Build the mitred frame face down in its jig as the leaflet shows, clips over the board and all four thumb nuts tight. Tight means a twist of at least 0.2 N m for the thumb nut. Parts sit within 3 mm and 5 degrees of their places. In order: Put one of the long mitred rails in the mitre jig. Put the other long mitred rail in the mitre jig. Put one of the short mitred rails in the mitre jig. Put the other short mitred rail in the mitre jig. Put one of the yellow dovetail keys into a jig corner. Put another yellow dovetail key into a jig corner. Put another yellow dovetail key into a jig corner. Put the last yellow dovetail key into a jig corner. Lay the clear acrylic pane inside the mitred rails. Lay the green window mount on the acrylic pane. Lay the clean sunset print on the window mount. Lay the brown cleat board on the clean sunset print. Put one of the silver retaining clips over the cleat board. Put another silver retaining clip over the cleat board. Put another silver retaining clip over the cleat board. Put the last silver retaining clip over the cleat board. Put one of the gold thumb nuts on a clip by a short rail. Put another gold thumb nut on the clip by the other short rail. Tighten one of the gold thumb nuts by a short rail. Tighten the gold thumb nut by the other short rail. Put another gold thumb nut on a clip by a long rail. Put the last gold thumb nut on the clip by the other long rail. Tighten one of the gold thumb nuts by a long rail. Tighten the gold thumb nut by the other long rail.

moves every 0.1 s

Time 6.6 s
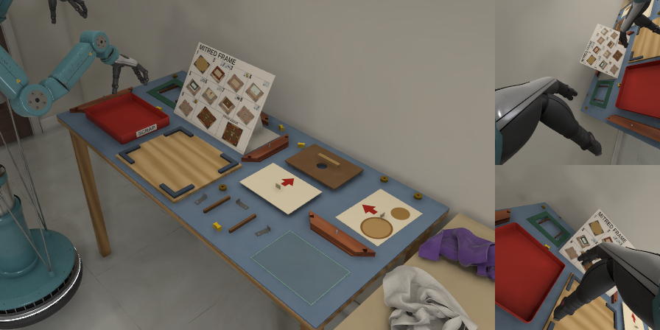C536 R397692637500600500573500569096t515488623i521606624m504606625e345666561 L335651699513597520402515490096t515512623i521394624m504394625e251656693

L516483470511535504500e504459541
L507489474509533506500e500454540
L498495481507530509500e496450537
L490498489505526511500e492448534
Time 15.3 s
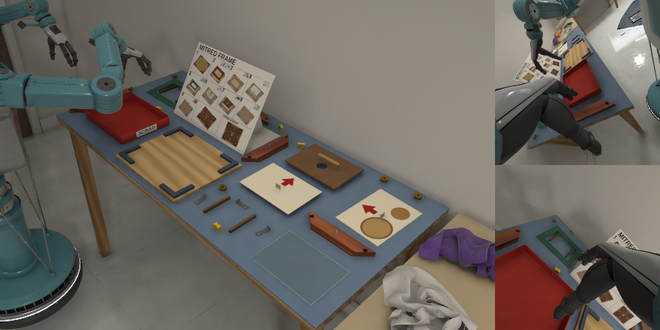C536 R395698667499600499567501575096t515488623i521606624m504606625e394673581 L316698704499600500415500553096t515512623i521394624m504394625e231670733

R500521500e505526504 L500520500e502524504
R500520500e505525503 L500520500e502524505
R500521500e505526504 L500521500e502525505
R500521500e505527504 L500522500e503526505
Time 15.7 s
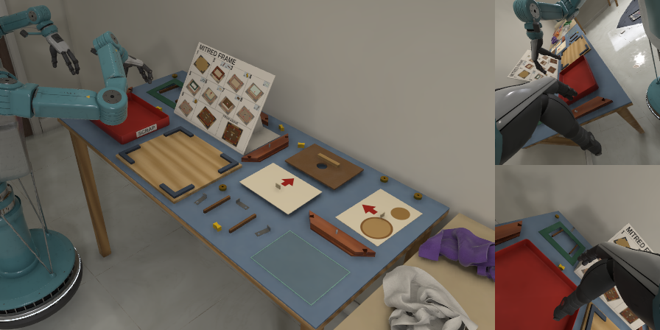C536 R395707667499600499567501575096t515488623i521606624m504606625e397684583 L316707704499600500415500553096t515512623i521394624m504394625e232680735

R500521500e505527504 L500521500e503526505
R499521500e505527504 L500521500e503526505
R499520500e505527505 L500520500e503525505
R500520500e505527505 L500520500e503525505
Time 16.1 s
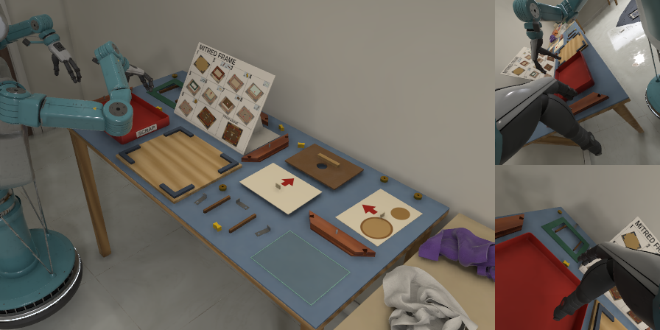C536 R395715667499600499567501575096t515488623i521606624m504606625e399695585 L316715704499600500415500553096t515512623i521394624m504394625e233691737

R500519500e505527505 L500519499e503525505
R499517500500500500500e505526506 L499517500e504524505
R499512500e506523507 L499513500e505522506
R500508500e504518506 L500509500e504517504
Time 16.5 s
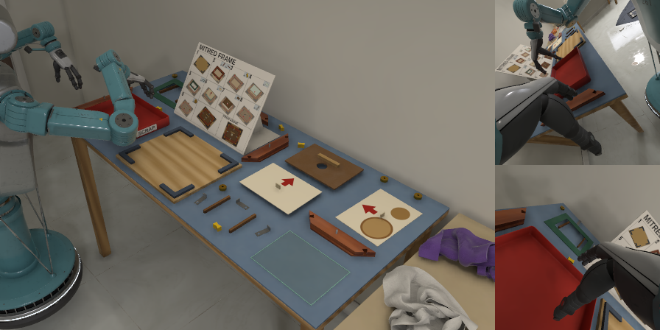C536 R394722667499600500567501575096t515488623i521606624m504606625e401706587 L316722704499600500415500553096t515512623i521394624m504394625e234701739

R500504499e501512504 L500505499e503511502
R499501499500500499500e499506502 L499501499500500499500e501505500
hold
R500502501500500500500
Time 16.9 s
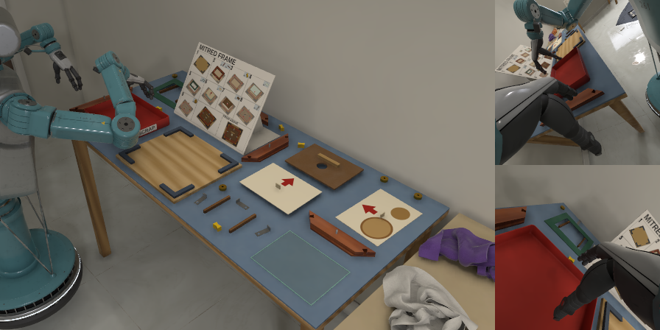C536 R394723667500600500567500575096t515488623i521606624m504606625e401709588 L316723703500600500415500553096t515512623i521394624m504394625e235704739

hold
hold
R485502512500486500500t500501500i500499500m500499500
R470504525500470500500t500506501i500494501m500493500
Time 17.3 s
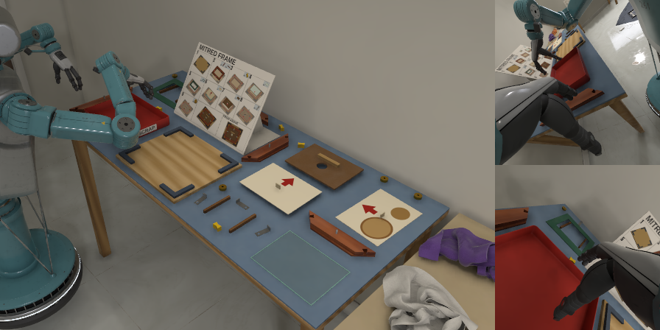C536 R392723669500600500561500579096t515488623i521605624m504606625e401709589 L316723703500600500415500553096t515512623i521394624m504394625e235704739

R458505535500459500500t500511501i500489501m500488500
R454505539500455500500t500515501i500486501m500488500
R452504541500453500500t500513500i500488500m500488500
R451505542501453501500t500511500i500489500m500488500
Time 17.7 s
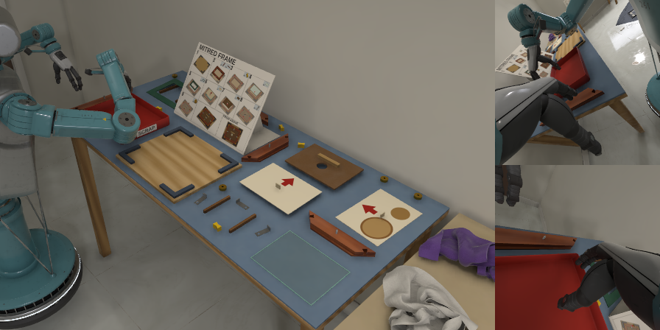C536 R374725684501600499504501600073t515503624i521590626m504592625e398711601 L316723703500600500415500553096t515512623i521394624m504394625e235704739

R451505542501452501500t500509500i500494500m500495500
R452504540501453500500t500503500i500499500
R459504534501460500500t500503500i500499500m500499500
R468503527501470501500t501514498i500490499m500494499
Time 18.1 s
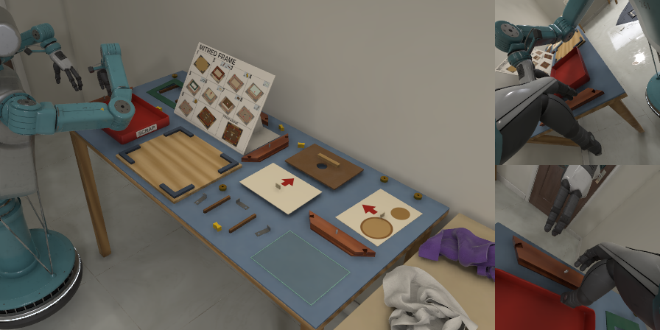C536 R355727700500600499443501582060t515510624i521585626m504587625e388709621 L316723703500600500415500553096t515512623i521394624m504394625e235704739

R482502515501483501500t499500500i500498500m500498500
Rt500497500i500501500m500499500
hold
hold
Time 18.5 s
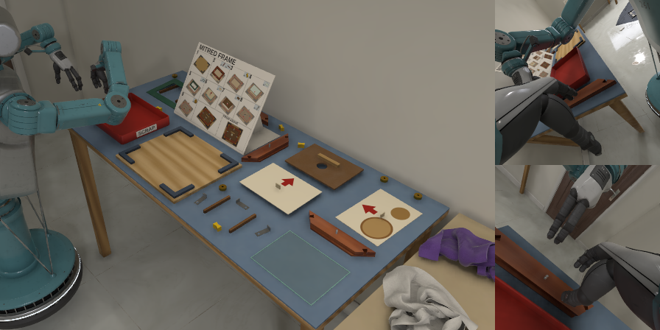C536 R350727704500600500431500572056t515512624i521583625m504584625e384708626 L316723703500600500415500553096t515512623i521394624m504394625e235704739

R500500500500500500500
Rt500499500
hold
hold
R493500488t500501500 L506501518496491502500t500495501i500505501m500506500
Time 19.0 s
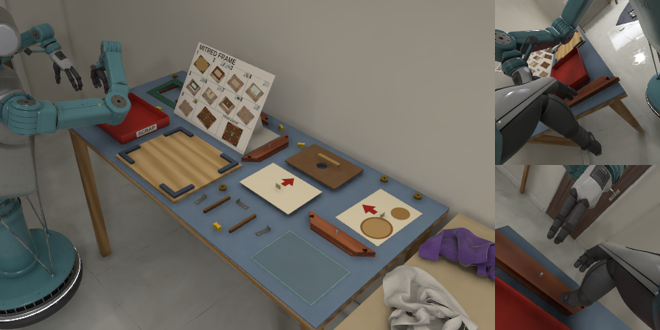C536 R350727704500600500431500572058t515511624i521583625m504584625e384708626 L316723704500600499415500552096t515512623i521395624m504394625e235704739

R485500475500500499500t500508500i500495500m500498500 L513501537492481504500t500489501i500511501m500511500
R482501470t500503500i500498500 L517502552489474505500t500489501i500512501m500512500
R483501474t500506500i500496500m500498500 L519502559487470505500t500488500i500512500m500512500
R490501484t501514498i500491499m500494499 L519503564486468503500t500488500i500511500m500512500
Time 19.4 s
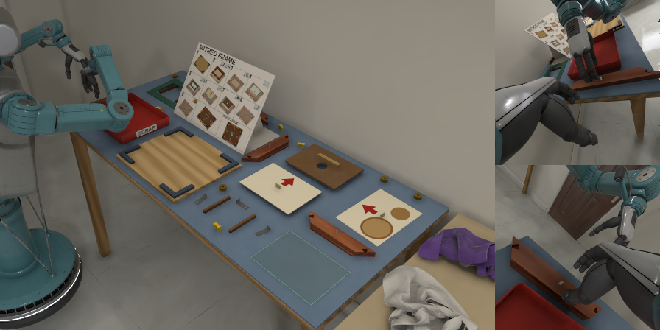C536 R343727693501600501431500572049t515516624i521579625m504582625e387712620 L323724725497598481401500516073t515498624i521410626m504409625e235704739

Rt500499500i500499500m500498500 L519503564486467501500t500488500i500511500m500512500
R500500500i500502500 L519503564486467499500t500495500i500502500m500502500
L518503563486468497500t501482498i500510499m500505499
L517503563486468495500t500497500i500503500m500503500
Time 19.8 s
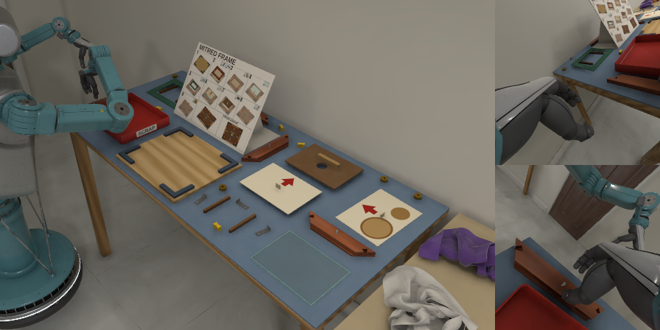C536 R343728692500600500431500572049t515515624i521579625m504580625e388712620 L331725751512592462405500470049t516483624i521420625m504417625e238706739

L517503562487467494500t500491499i500508499m500506499e511500501
L518503562488467493500t499505500i500498500m500502500e513499501
L518502561489467491500
L517503561490467490500t500505501m500499501
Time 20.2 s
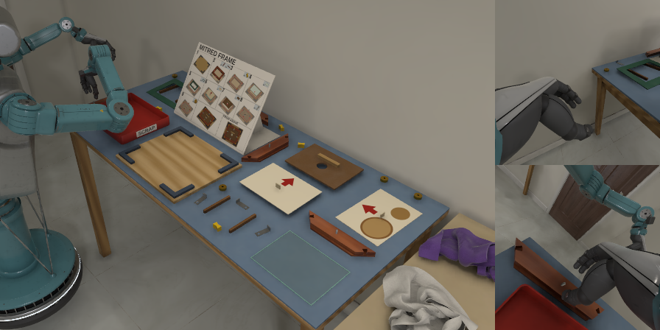C536 R343728692500600500431500572050t515514624i521579625m504580625e388712620 L339726776540581458428499430050t515485624i521420625m504420625e244706740

L516503558491468489500
L514502548494474490500
L511501535496480492500
L507500519499488495500
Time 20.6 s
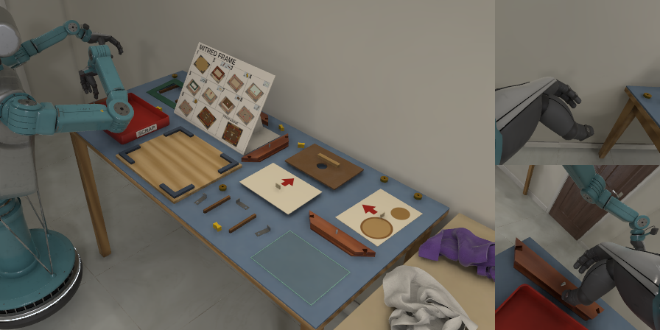C536 R343728692500600500431500572050t515514624i521579625m504580625e388712620 L344727795562572468455499411052t515487625i521420625m504419626e252707739

L503500507
hold
hold
hold
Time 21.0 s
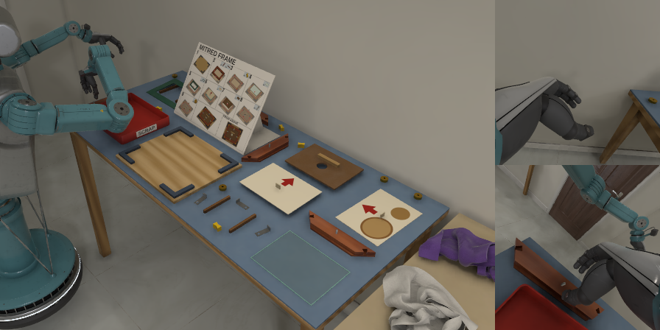C536 R343728692500600500431500572050t515514624i521579625m504580625e388712620 L345726796563571470457500410052t515487625i521420625m504419626e252707739

R500514499500499500500
R500528498t500503500i500497500m500498500e501513491
R500532499t500505500i500495500m500495500
R500525500t500505500i500495500
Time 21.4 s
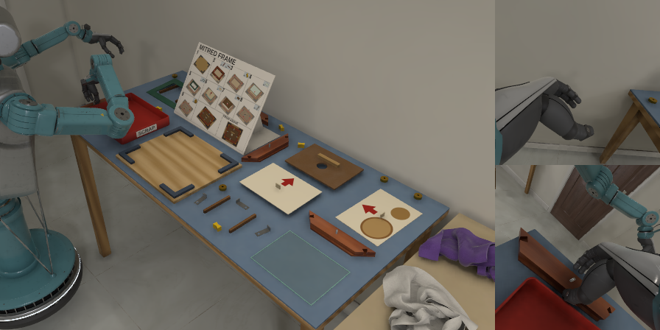C536 R343737692500600500430500572044t515518624i521576625m504577625e388717617 L345727796563571470457500410052t515487625i521420625m504419626e252708739

R500514500t500504500i500495500m500495500
Rt500504500i500495500m500495500
R500501499i500500501m500495500
Rt500499500i500499500m500501500
Rt501508498i500494498m500498499
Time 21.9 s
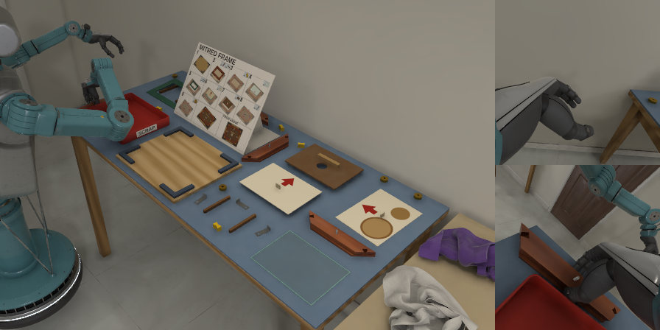C536 R343740692500600500430500572038t515520624i521573626m504573625e387719616 L345726796563571470457500410052t515487625i521420625m504419626e252707739

Rt501517496i500488497m500495498
R500500500t502523494i499485496m500492498
hold
Rt502522494m500492498
Ri500485497
hold
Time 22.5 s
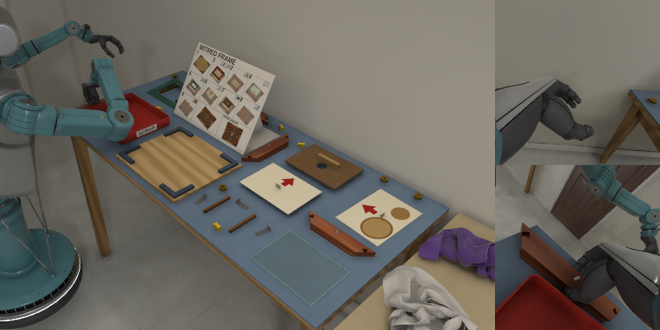C536 R343740692500600500430500572035t515522624i521572625m504572625e387719616 L345726796563571470457500410052t515487625i521420625m504419626e252708739

hold
R500495500 L489498497
R500488500 L477496495
R500473500 L470495493
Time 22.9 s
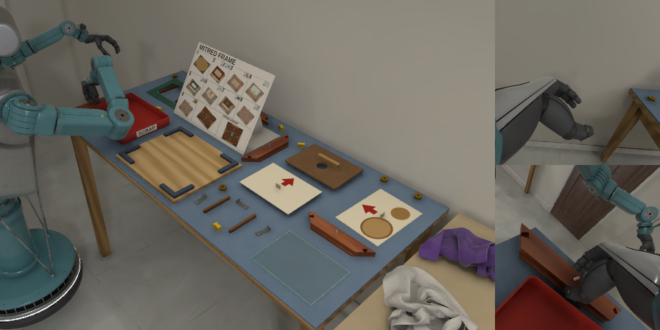C536 R343737692500600500430500572035t515522624i521571625m504572625e388718616 L339725794563571470457500410052t515487625i521420625m504419626e247708739

R504463500500502500500 L471496492
R515467500500512500500 L473496493
R526479500499524500500 L476496494
R534491500500532500500 L485497496
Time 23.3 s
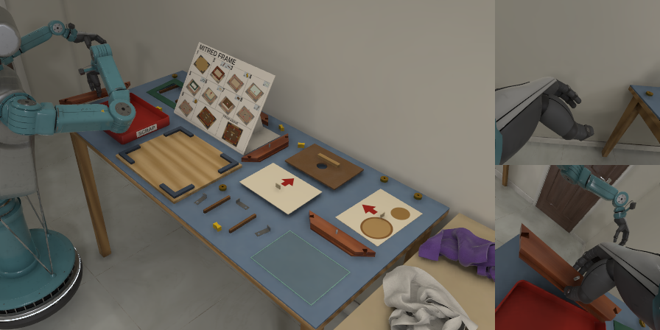C536 R350725692500600499448501586035t515522624i521571625m504572625e390711616 L328724791564571470457501410052t515487625i521420625m504419626e234708738

R537497500500535500500 L494499498
R539500499500536500500
R539499499500536500500
R539499500500535500500
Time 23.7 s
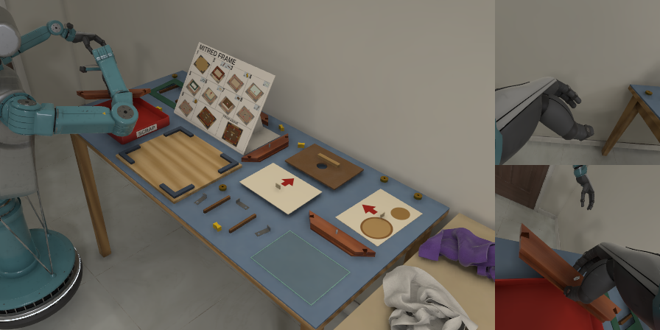C536 R366725691500600500498500600035t515522624i521571625m504572625e394710610 L328724791563571470457500410052t515487625i521420625m504419626e232708738

R538500500500535500500
R535500500500533500500
R530500500500528499500
R519500500500517499500
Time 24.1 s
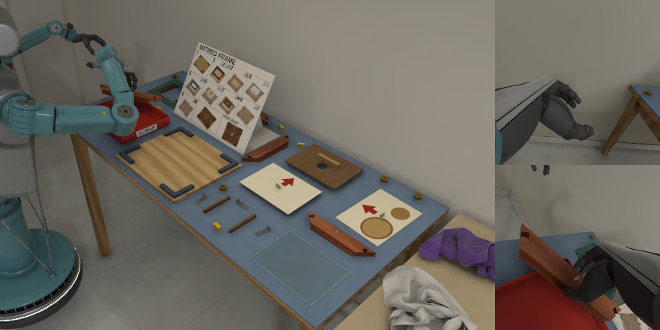C536 R380725692500600500540500592035t515522624i521571625m504572625e395709608 L328724791563571470457500410052t515487625i521420625m504419626e232708738

hold
hold
hold
hold
B500499499
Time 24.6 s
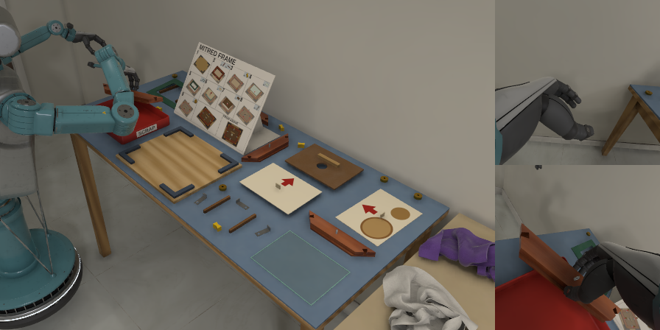C536 R381725692500600500542500591035t515522624i521571625m504572625e395709608 L328724791563571470457500410052t515487625i521420625m504419626e232708738

R500499500500500500500 B504494493
B510484482
B516471469
B522460457
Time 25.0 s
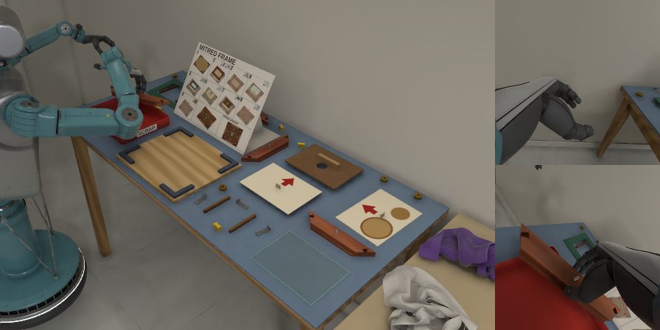C536 R392725683500600500547500588035t515522624i521571625m504572625e403708600 L344724786562571466452500412052t515487625i521420625m504419626e247708737

R501500498 B526453449
B528448444
B529446441
L500499499500500500500 B529447442
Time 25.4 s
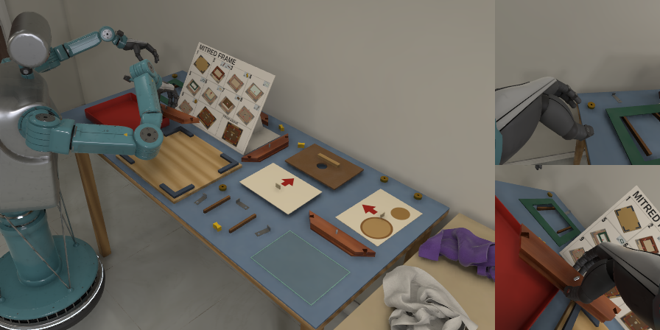C536 R428725652500600500561500579034t515522624i521571625m504572625e425709567 L398724760555571457438500421052t515487625i521420625m504419626e294708729

B526451446
B523458454
B518467463
B513477475
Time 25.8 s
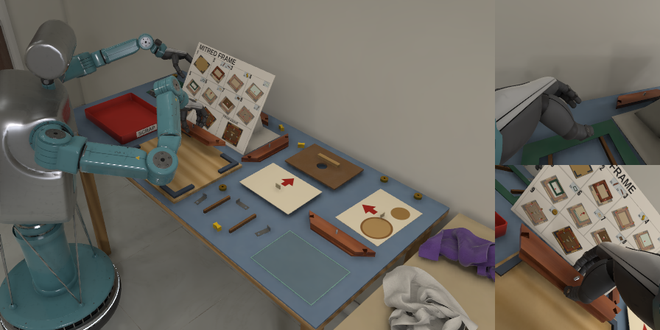C536 R455725620500600500572500570034t515522624i521571625m504572625e439709537 L441724732548571449427500431052t515487625i521420625m504419626e333708716

B506489488
hold
hold
hold
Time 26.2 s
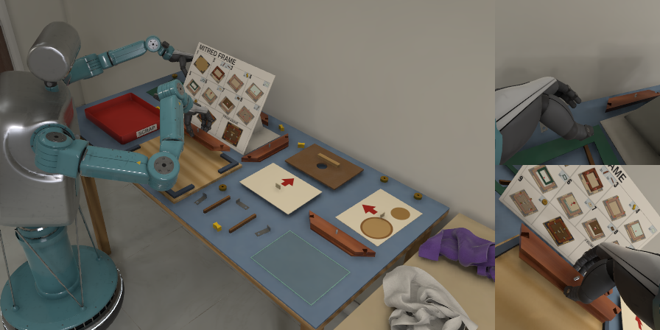C536 R457725615500600500573500568034t515522624i521571625m504572625e440709533 L446724727547571448426500433052t515487625i521420625m504419626e338708714

hold
hold
hold
R503510496
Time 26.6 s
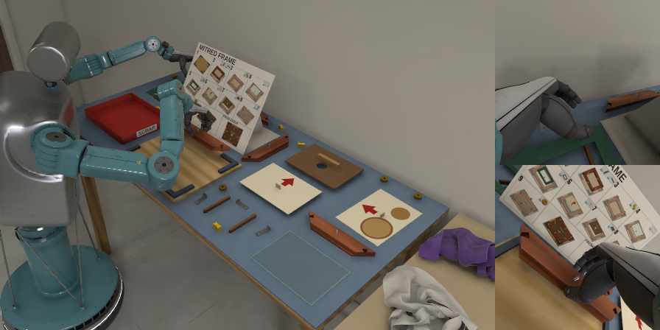C536 R458725615500600500573500568034t515522624i521571625m504572625e440709533 L446724727547571448426500433052t515487625i521420625m504419626e338708714

R505518492
R504515493
R502505497
hold
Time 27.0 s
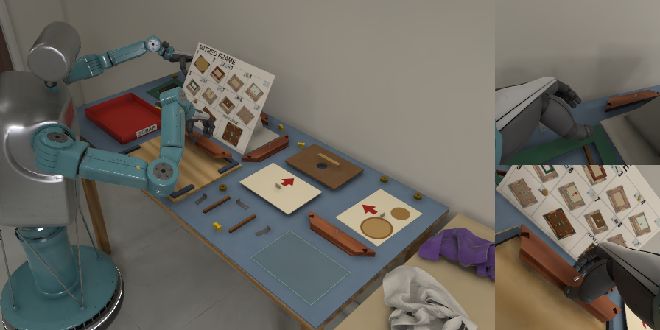C536 R459730613500600500573500568034t515522624i521571625m504572625e440712529 L446724727547571448426500433052t515487625i521420625m504419626e338708714

hold
hold
R498503497501501499500
R496506494502501498500
R497508495
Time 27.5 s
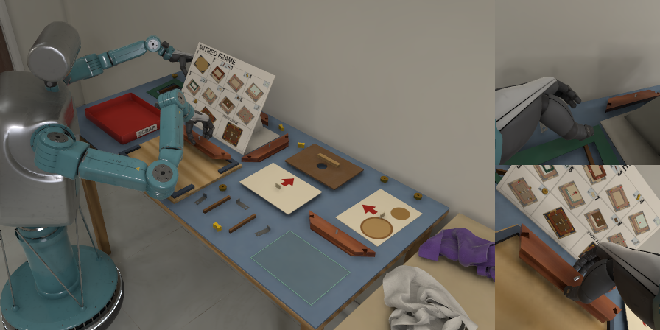C536 R458731612501600501574498568034t515522624i521571625m504572625e439713527 L446724727547571448426500433052t515487625i521420625m504419626e338708714

R499507498500500499500
R499507500498500498500
R498507501497500497500
R497505503
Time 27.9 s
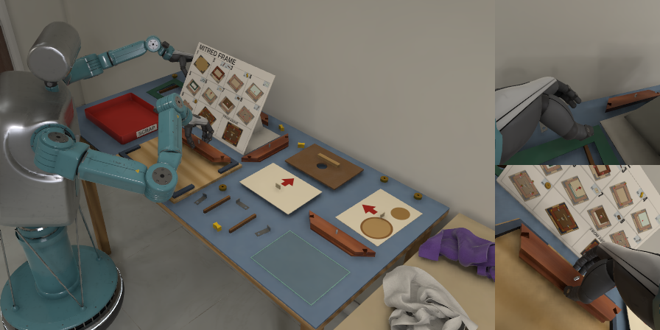C536 R458735611504600499574497568034t515522624i521571625m504572625e439714527 L446724727547571448426500433052t515487625i521420625m504419626e338708714

R497502504
R499503502501500502500
R501506501503500503500
R503505502
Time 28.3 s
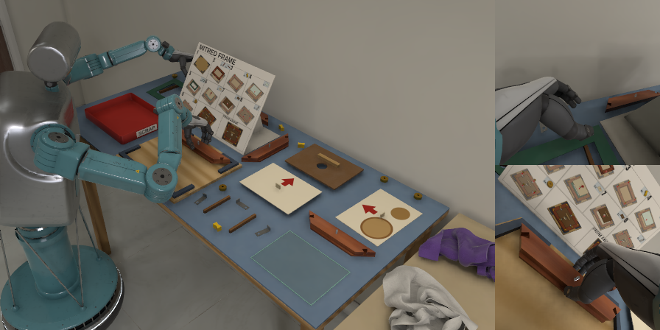C536 R458736612503600501574498568034t515522624i521571625m504572625e438716527 L446724727547571448426500433052t515487625i521420625m504419626e338708714

R505502503
R504500503
R502500501
hold
hold
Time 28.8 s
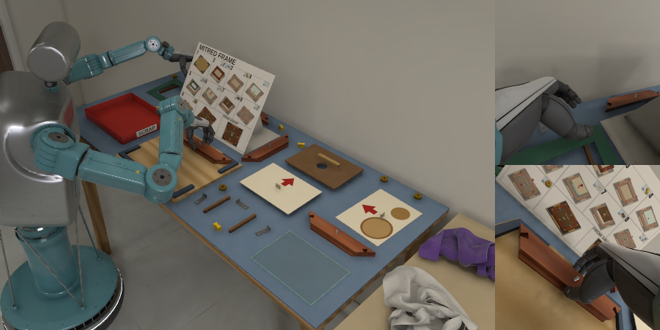C536 R459737613502600501573498568034t515522624i521571625m504572625e438716527 L446724727547571448426500433052t515487625i521420625m504419626e338708714

Rt501511498i499493499m501496499 L515503493t500503500i500497500m500497500
R501500500t499500500i500499500m500499500 L530507486
Rt500499500i500501500m500501500 L539509481
R501499500t500499500i500502500m499502500 L539508481
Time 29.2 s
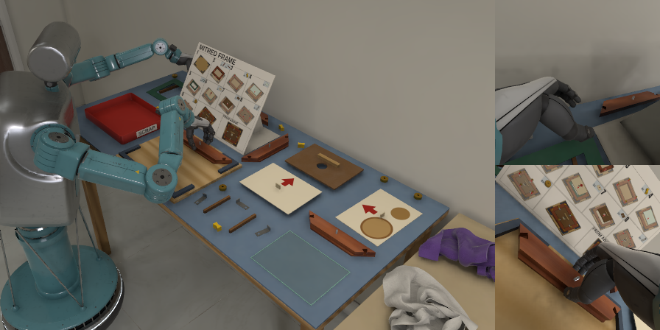C536 R459737613502600501574498568038t514520624i521572626m504572625e438716527 L456726722547571448426500433057t515489625i521417625m504417626e347709711

Rt500499500i500502500m500503500 L539509480
R500498500t500498500i500503500m500503500 L539509481
R500492500t500492500i500508500m500507500 L536508483
R499486499m500506500 L531507485500500499500
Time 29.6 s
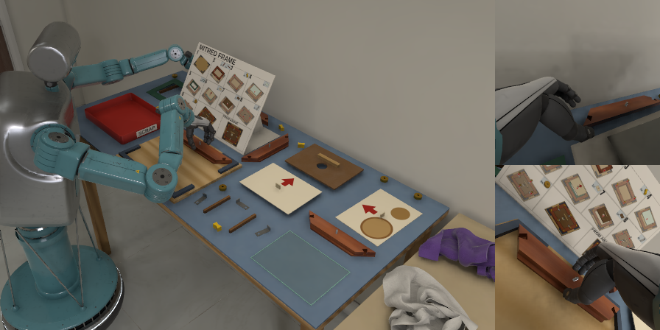C536 R459735613502600501574497568045t515517624i521576626m504577625e438715528 L472730715547571448426500433058t515489625i521417625m504417625e363710703

R495481495t501495500 L519504490
R490478492
R489478490 L501500500500499500500
R490481491
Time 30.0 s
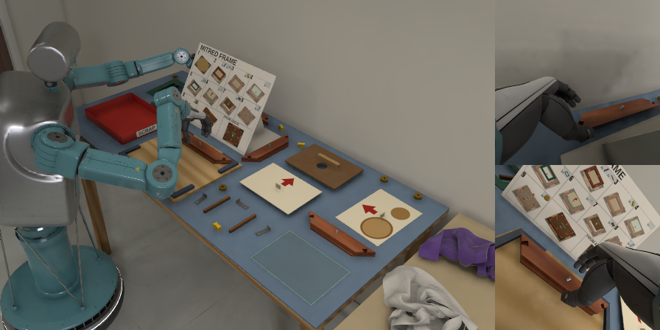C536 R456727610503600502574497568054t515512624i521581626m504581625e440712527 L477731712548570447426500433058t515489625i521417625m504417625e367709700

R494489494
hold
hold
hold
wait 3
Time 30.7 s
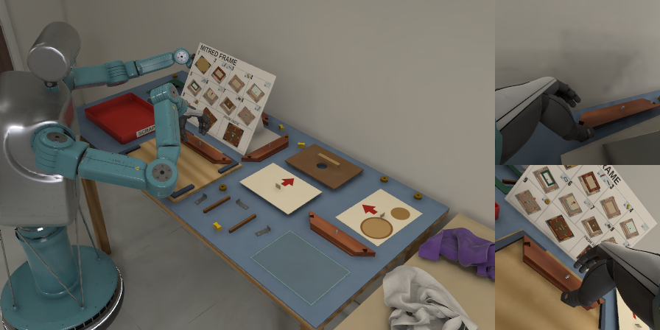C536 R455724609502600501574497568054t515512624i521581626m504581625e440710527 L477731712548571448426500433058t515489625i521417625m504417625e367709700

R500500501 L500500501
hold
hold
L500499500
hold
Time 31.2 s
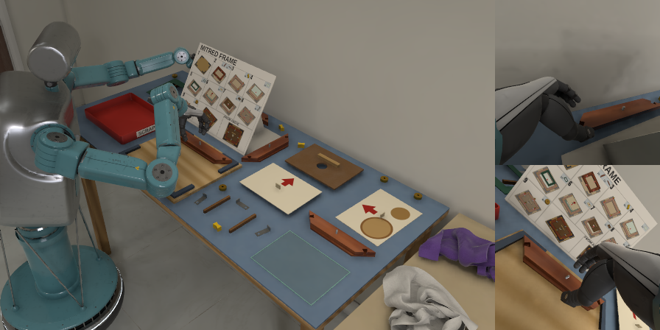C536 R455724609502600501574497568054t515512624i521581626m504581625e440710527 L477731712548571448426500433058t515489625i521417625m504417625e367709700

hold
L499512501t500502500i500499500m500499500
L500522501
L506523495
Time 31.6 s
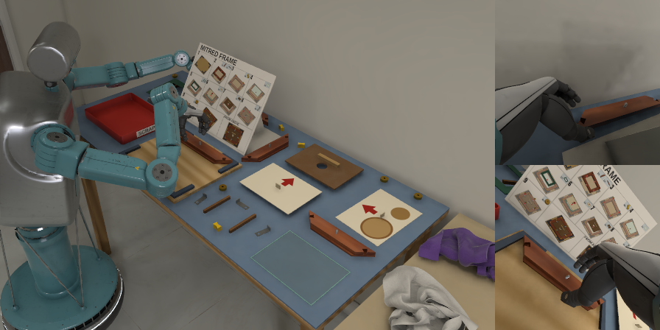C536 R455724609502600501574497568054t515512624i521581626m504581625e440710527 L477735713547571448426500433059t515491625i521416625m504416625e367711700

L512515488t500498500i500503500m500503500
L515509483i500502500m500501500
L515505484t500492499i500506500m500503499
L510502490t500497500i500502500m500502500
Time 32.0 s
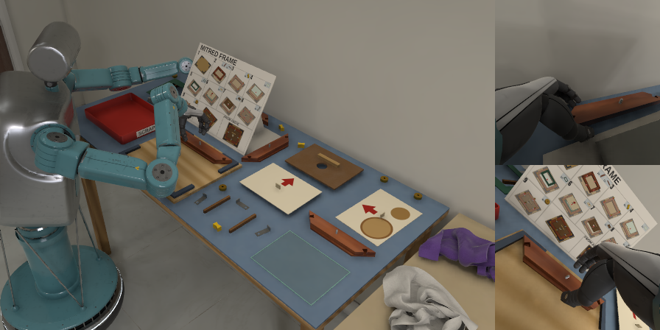C536 R455724609502600501574497568054t515512624i521581626m504581625e440710527 L482740707548571447426500433055t515488625i521419625m504418625e372713696

Lt500495500i500504500m500503500
Lt500501500i500499500m500501500
Lt500498500i500502500
Lt500496500i500505500
Li500505500
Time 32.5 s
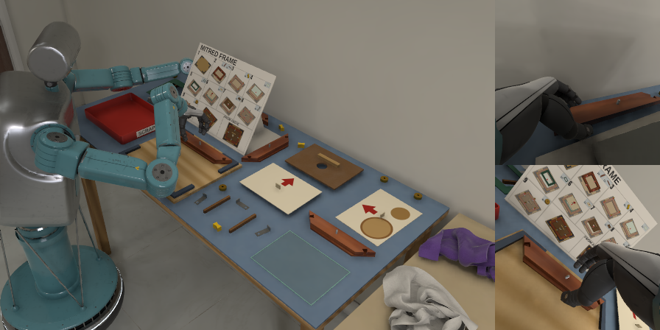C536 R455724609502600501574497568054t515512624i521581626m504581625e440710527 L483740706548571448426500433048t515484625i521423625m504419625e373712695

Lt500496500i500505500
Lt500496500i500505500
Lt500496500
Lt500496500i500499500
